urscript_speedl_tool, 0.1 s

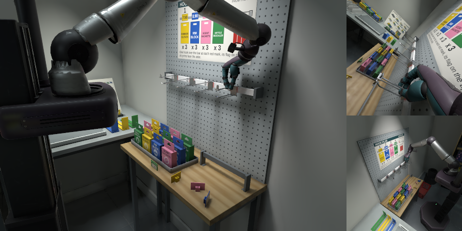R 238 181 952, 2 100 8, -50 -6 86, 2, tips 15 37 125, 24 53 126, 6 55 125, -10 43 56, -22 42 51. Base. Camera 606, 0 31 95, 100 0 0

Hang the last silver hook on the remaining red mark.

speedl(in_tool([0.000, 0.000, 0.000, 0.00, 0.00, 0.00]), a=5)
rq_move(223)
set_thumb([0.004, -0.032, -0.004])
set_index([0.001, 0.046, 0.001])
set_middle([0.000, 0.036, 0.001])
set_ring([0.001, 0.003, 0.016])
set_little([-0.005, -0.002, 0.017])
set_base([0.000, 0.000, 0.00])
